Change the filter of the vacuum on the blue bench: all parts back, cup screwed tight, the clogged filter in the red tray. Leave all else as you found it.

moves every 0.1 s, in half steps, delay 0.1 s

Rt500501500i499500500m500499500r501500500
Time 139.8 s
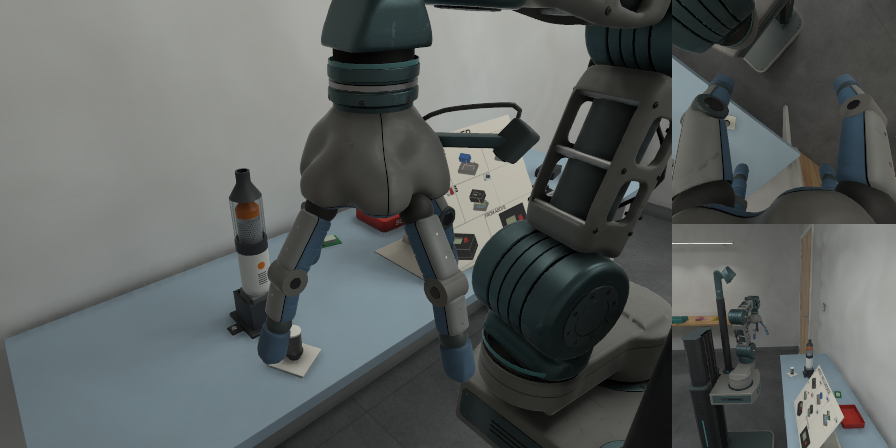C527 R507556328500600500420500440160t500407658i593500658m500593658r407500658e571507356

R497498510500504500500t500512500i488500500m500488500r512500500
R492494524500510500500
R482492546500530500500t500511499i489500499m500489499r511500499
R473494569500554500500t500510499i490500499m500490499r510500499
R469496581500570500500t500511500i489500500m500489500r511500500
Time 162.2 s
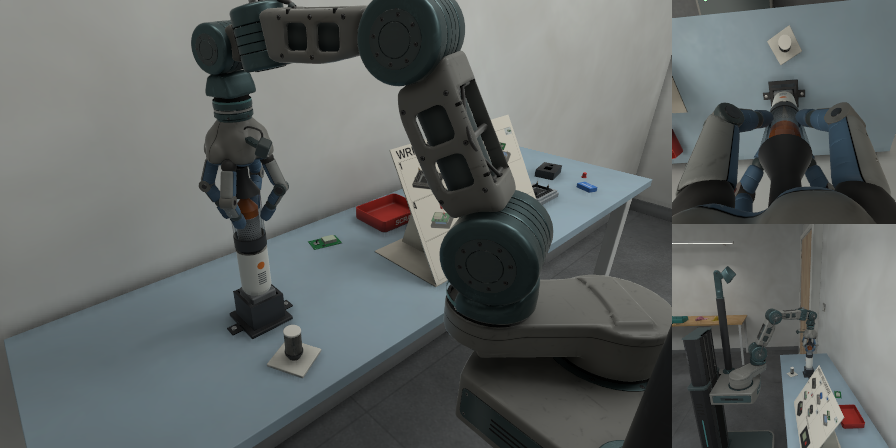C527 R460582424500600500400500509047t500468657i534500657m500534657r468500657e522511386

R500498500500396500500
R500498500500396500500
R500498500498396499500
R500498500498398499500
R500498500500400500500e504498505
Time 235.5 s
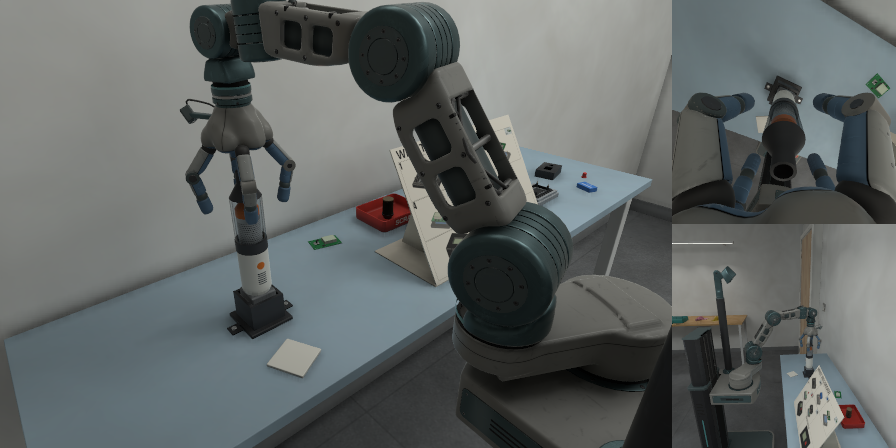C527 R460575425500600500595500531108t500436657i563500657m500563657r436500657e519515383

R500450497e519474536
R500460500e531466552
R507464507e527478544
R506464499e510492524
R499462494500500500500
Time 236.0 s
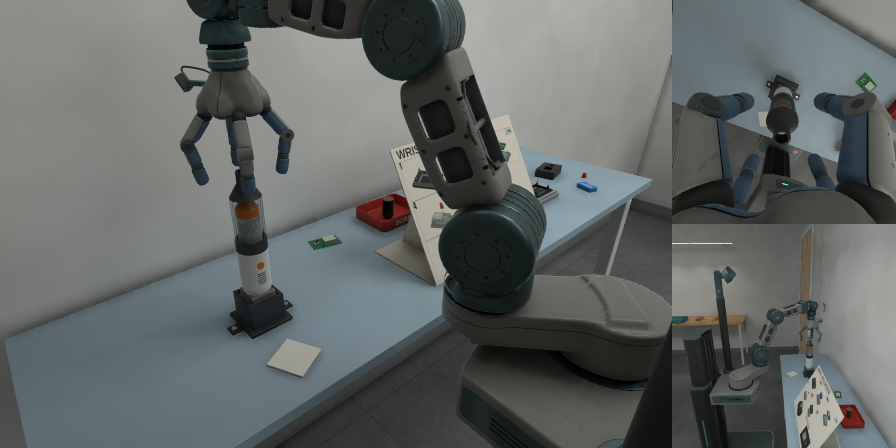C527 R461563425500600500595500531109t500436657i564500657m500564657r436500657e523511390

R499448502
R500428503
R500430500
R500450500
R502472501
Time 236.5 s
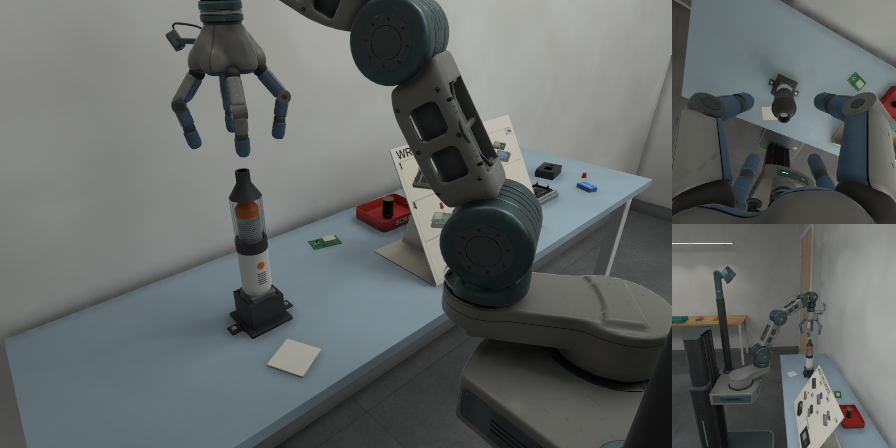C527 R461546424500600500595500531109t500436657i564500657m500564657r435500657e518514395

hold
hold
hold
hold
R500500500
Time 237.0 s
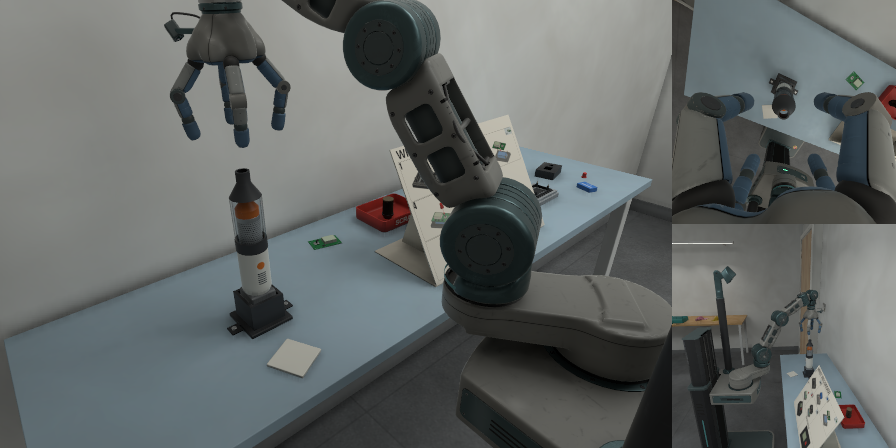C527 R461545424500600500595500531109t500436657i564500657m500564657r435500657e517514396

hold
hold
hold
hold
hold
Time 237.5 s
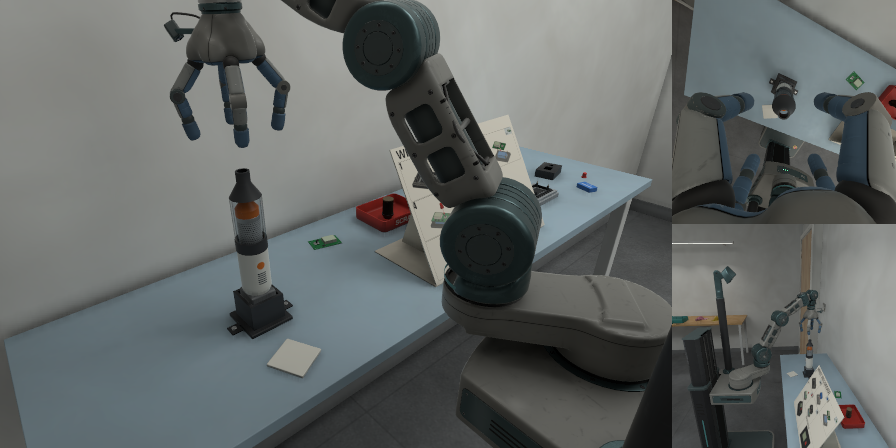C527 R461545424500600500595500531109t500436657i564500657m500564657r435500657e517514396

done
